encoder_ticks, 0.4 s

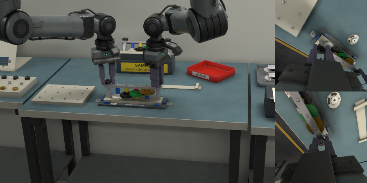R joints 4 11 -27 84 -59 -77 11, 354 -106 86, 0 0 -100, 96 -27 0, 23. L joints -3 4 -27 88 -16 -83 71, 353 77 86, 1 0 -100, 46 -89 0, 25. Torso joints 685. Base. Camera -1122 -388 693, 89 22 -39, 22 -98 -4
2096,2169,1740,3008,1380,1173,2168,23,2010,2096,1736,3052,1870,1107,2852,25,685,0,0,2048

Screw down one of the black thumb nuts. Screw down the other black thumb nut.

2013,2118,1797,3056,1656,1114,2463,14,2068,2118,1743,3011,1541,1126,2563,14,685,0,0,2048
